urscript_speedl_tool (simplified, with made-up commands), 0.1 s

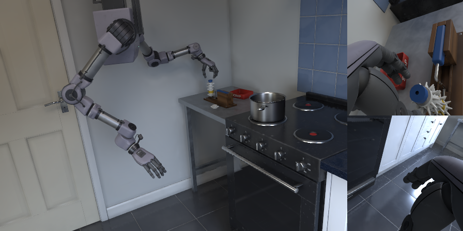R -165 719 1265, 31 95 10, 68 -15 -72, 96, tips 15 -12 123, 26 105 124, 5 106 125, -16 106 122, -40 102 103. L 218 451 2073, 0 100 1, -90 -1 44, 52, tips 15 -14 124, 24 -80 125, 5 -80 125, -11 -40 66, -27 -37 60. Camera 1476, -3 33 94, 99 10 0

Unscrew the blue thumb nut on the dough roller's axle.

right: speedl(in_tool([0.000, 0.000, 0.000, 0.00, 0.00, 0.00]), a=5)
right: rq_move(0)
right: set_thumb([0.000, 0.000, 0.000])
right: set_index([0.000, 0.000, 0.000])
right: set_middle([0.000, 0.000, 0.000])
right: set_ring([0.000, 0.000, 0.000])
right: set_little([0.000, 0.000, 0.000])
left: speedl(in_tool([0.008, -0.001, 0.010, 0.01, 0.02, 1.41]), a=5)
left: rq_move(116)
left: set_thumb([0.000, 0.000, 0.000])
left: set_index([0.000, 0.000, 0.000])
left: set_middle([0.000, 0.000, 0.000])
left: set_ring([0.000, 0.000, 0.000])
left: set_little([0.000, 0.000, 0.000])
